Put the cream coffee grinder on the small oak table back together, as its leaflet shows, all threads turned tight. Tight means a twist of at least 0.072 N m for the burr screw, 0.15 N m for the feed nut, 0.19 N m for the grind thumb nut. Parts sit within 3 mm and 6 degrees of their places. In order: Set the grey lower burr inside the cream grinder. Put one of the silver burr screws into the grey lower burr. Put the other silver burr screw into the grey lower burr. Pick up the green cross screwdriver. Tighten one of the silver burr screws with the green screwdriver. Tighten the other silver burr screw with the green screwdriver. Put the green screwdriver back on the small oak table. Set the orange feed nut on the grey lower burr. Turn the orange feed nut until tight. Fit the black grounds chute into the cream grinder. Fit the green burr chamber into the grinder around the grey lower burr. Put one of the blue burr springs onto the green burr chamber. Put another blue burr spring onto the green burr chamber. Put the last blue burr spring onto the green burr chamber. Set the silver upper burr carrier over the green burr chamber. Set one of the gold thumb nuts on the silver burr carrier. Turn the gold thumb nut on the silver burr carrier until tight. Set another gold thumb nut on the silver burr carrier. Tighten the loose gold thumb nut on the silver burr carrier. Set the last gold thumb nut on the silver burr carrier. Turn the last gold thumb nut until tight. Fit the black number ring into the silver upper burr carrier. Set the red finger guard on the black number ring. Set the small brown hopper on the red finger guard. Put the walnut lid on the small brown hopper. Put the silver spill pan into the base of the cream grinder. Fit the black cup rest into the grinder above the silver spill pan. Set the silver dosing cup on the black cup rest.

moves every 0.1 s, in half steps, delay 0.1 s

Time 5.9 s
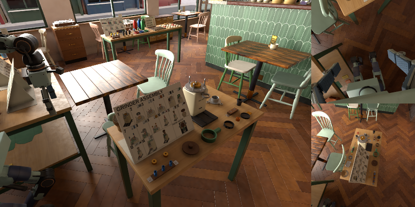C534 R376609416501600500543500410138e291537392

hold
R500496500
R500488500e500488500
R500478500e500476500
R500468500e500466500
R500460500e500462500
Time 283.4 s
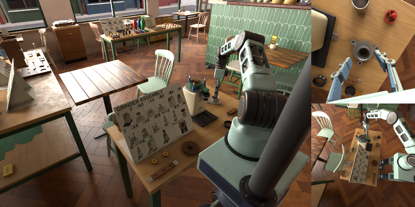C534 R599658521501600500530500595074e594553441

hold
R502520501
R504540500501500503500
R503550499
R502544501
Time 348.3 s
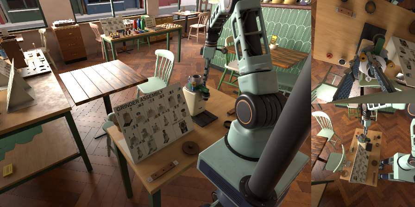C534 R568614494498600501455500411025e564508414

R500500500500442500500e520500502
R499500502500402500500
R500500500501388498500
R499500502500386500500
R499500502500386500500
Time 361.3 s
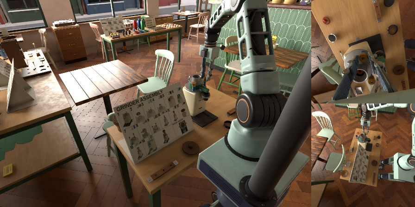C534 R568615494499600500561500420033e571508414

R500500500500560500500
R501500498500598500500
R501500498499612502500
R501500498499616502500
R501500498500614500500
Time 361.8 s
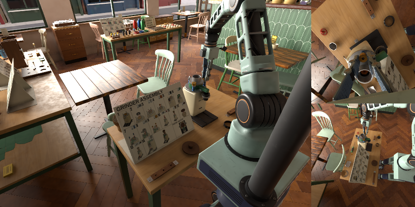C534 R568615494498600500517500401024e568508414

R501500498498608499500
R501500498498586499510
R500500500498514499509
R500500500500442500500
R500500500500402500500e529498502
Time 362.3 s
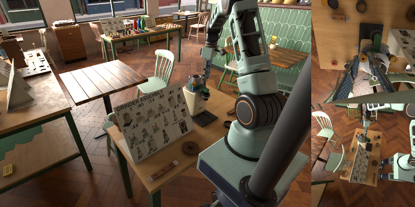C534 R568615494498600501446499416033e563508414

R500500500501386498500
R499500502501386498500
R497500501500388500500
R500500500500394500500
R502500501500414500480
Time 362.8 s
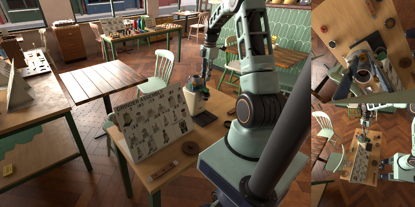C534 R568615494499600500544500410033e570508414

R500500500500486500500
R500500500499560502500
R500500500499598502500e487500500
R501500498500612500500
R501500498500616500500
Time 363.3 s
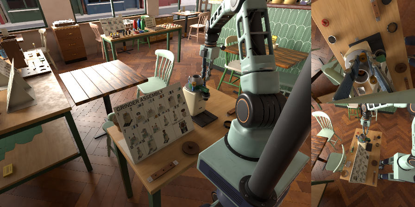C534 R568615494498600500538500407025e570508415

R501500498498614499500
R501500498498606499500
R501500498498586499510
R501500498500516500508
R500500500500442500500
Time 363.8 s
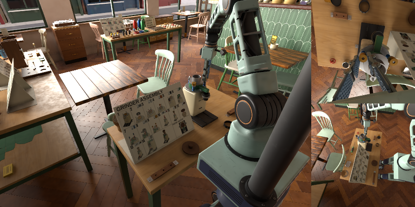C534 R568615494498600501443500418027e563508414

R499500502500400500500
R499500502498388499500e532502504
R500500500498386499500
R502500501500386500500
R499500502502392501500
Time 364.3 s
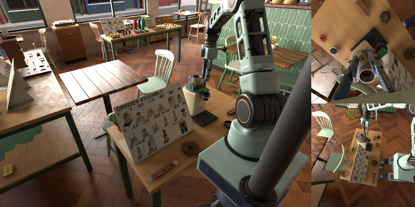C534 R568615494499600499523500403033e569508415

R497500501500414500480
R500500500500484500500
R500500500500556500500
R501500498500596500500
R501500498500610500500
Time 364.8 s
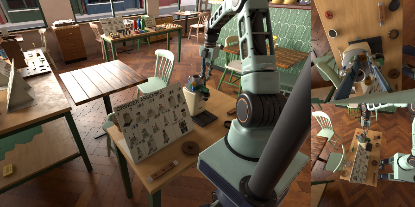C534 R568615494499600500557500418023e571508415

R501500498500614500500
R501500498500610500500
R501500498500602500500e483498498
R501500498500588500500
R501500498500554500500
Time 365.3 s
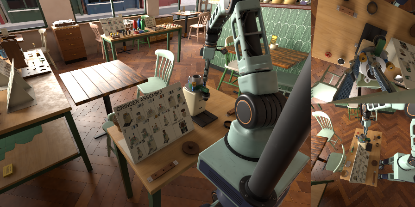C534 R568615494498600501459500409023e564508414

hold
hold
hold
R501500498500460500510
R501500498500420500500
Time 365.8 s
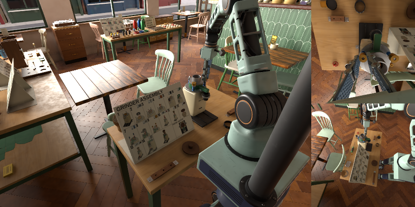C534 R568615494498600501439500421023e563508414

R500500500500400500500
R499498502500392500500
R499500502500390500500
R499500502500390500500
R499500502500396500500
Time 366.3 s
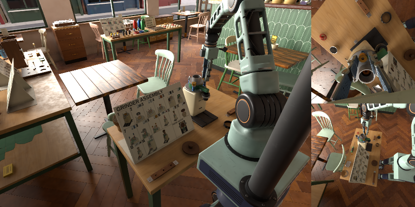C534 R568615494499600500526500403033e569508415

R499500502500420500480
R500500500500488500500
R500500500500560500500
R500500500500598500500e486498497
R501500498500612500500
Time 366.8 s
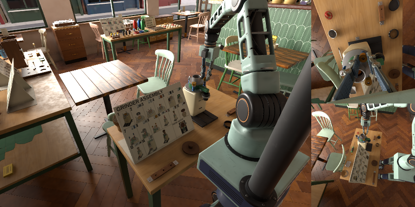C534 R568615494499600499556500417025e570508415

R501500498500616500500
R501500498500614500500
R501500498500606500500
R501500498500586500510
R501500498498514499508
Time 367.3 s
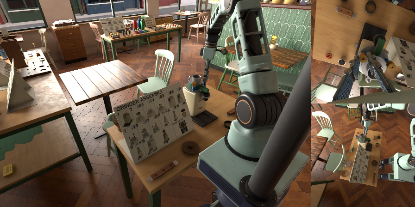C534 R568615494498600501455500411024e564508414

R500500500498442499500
R501500503500402500500
R499500502500388500500
R500500500501384498500
R500500500500384500500e532500499
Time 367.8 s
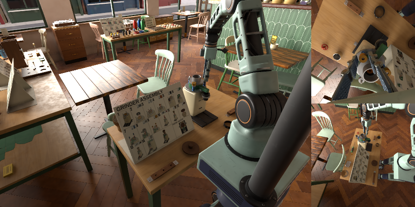C534 R568615494498600500501500400033e567508415

R500500500500394500500
R499500502500416500481
R497500501500484500500
R500500500500558500500
R501500498500598500500
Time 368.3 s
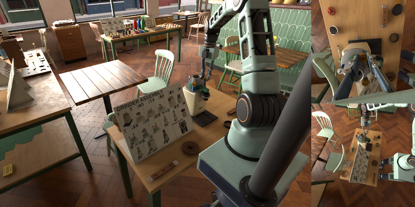C534 R568615494500600500569500427025e572508415

R501500498500612500500
R501500498500616500500
R501500498500616500500
R501500498500606500500e481498497
R501500498500584500510
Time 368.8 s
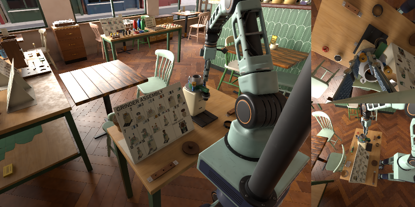C534 R568615494498600500473500404025e565508414

R501500498500514500508
R498500499500442500500
R499500502500402500500
R499500502500388500500
R500500500500384500500
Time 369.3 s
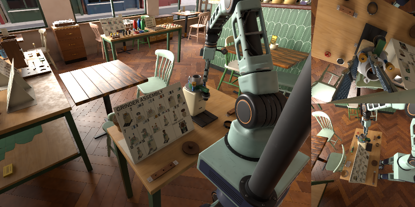C534 R568615494498600500480500402033e566508414

R500500500500384500500
R499498502500394500500
R499500502500416500480
R500500500500486500500
R502500501500560500500e494500499
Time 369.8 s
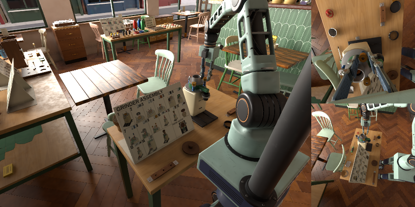C534 R568615494500600499572500430032e572508415

R501500498500598500500
R503500499500612500500
R503500499500616500500
R501500498500616500500
R501500498500608500500
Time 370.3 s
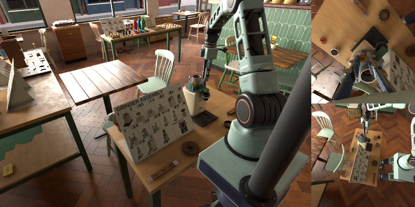C534 R568616494498600500495500400023e567508415

R501500498500586500510
R501500498500514500500
R501500498500440500500
R500500500501402498500e529500502
R499500502501388498500
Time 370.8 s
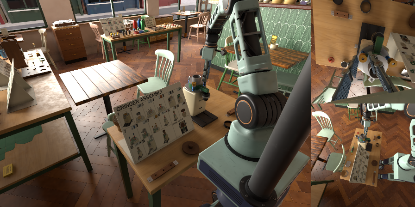C534 R568616494498600501460500408033e564508414

R499498502500384500500
R500500500500388500500
R500500500500396500500
R499500502500416500480
R499500502500484500500
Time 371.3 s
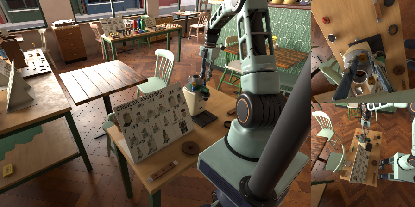C534 R568616494499600500561500420033e571508415

R500500500500556500500
R501500498500594500500
R501500498500608500500
R501500498500612500500e480498498
R501500498500610500500
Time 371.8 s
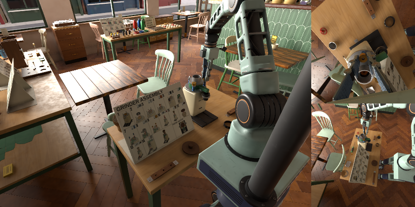C534 R568616494499600500519500402024e568508415

R501500498500604500500
R501500498500588500500
R500500500500552500500
R500500500500518500500
hold
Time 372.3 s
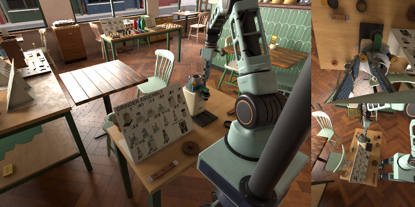C534 R568616494498600501440500420024e563508414

hold
R500500500498462499510
R500500500498422499509
R500500500500400500500
R500500500500392500500
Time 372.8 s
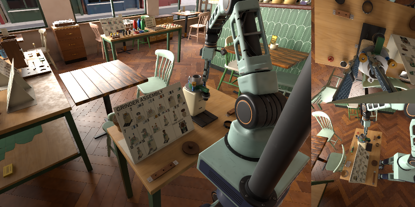C534 R568616494499600500464500407032e564508414

R500500500500388500500
R499500502500388500500
R499498502500398500500e529500502
R498500499500418500480
R500500500500488500500
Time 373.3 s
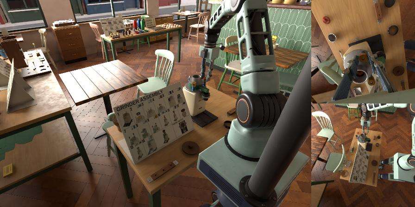C534 R568616494500600500562500421033e571508415

R500500500499560502500
R498500499499598502500
R501500498500612500500
R501500498500616500500
R501500498500614500500
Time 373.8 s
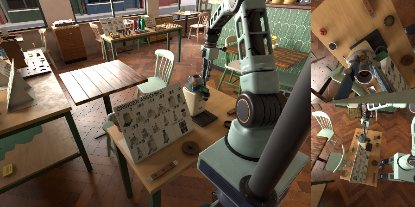C534 R568616494498600500517500401025e568508415

R501500498500606500500
R501500498498586499510e485502499
R501500498498516499508
R500500500500442500500
R499500502500402500500
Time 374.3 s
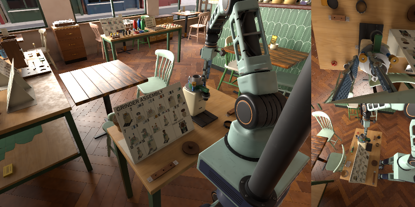C534 R568616494498600501446499416033e564508414

R499500502500386500500
R500500500500384500500
R500500500500386500500
R499500502500394500500
R499500502500416500480
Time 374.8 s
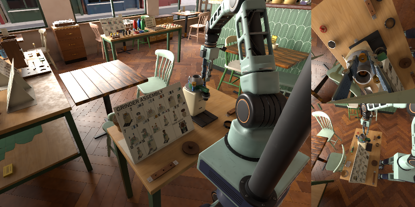C534 R568616494499600499544500410033e570509415

R500500500500486500500
R500500500500558500500
R501500498500598500500e485498499
R501500498500614500500
R501500498500616500500
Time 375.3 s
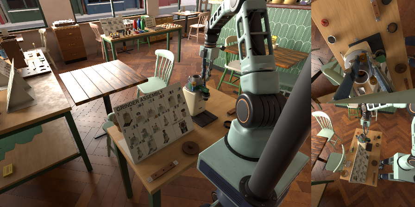C534 R568616494499600500538500408025e570508415

R501500498500614500500
R501500498500608500500
R501500498500586500510
R501500498498514499508
R500500500499440497500
